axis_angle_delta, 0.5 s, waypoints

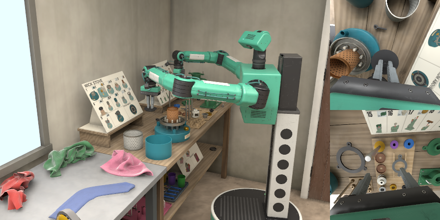R 566 -373 998, 0 0 -100, -14 -99 0, 79. L 670 99 973, 1 0 -100, 98 -21 1, 13. Base. Camera 256 2037 1570, 16 -94 -30, -99 -17 0

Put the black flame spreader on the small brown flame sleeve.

right position: 0.0 0.0 0.0
left position: -10.1 -0.8 3.9; rotation: 0.00 1.00 -0.04 0.3; gripper: 0.0
base: 0.0 0.0 0.0
